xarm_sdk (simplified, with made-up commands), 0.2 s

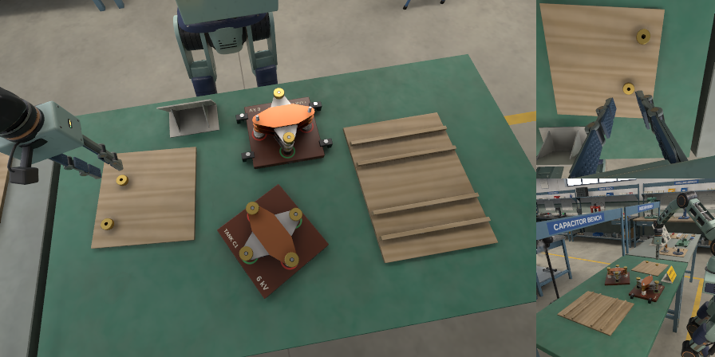R 497 -315 101, -1 1 -100, 22 -98 -1, 40. Base. Camera 766 32 602, -33 3 -94, 17 98 -3
arm.set_servo_cartesian([497.4, -314.9, 101.1, -179.3, 0.2, 12.6])
arm.set_gripper_position(247)
base.move(0.0, 0.0, 0.0)

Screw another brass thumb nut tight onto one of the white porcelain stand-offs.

arm.set_servo_cartesian([499.5, -320.7, 68.5, -179.9, -0.1, 21.8])
base.move(0.1, 0.2, 0.0)
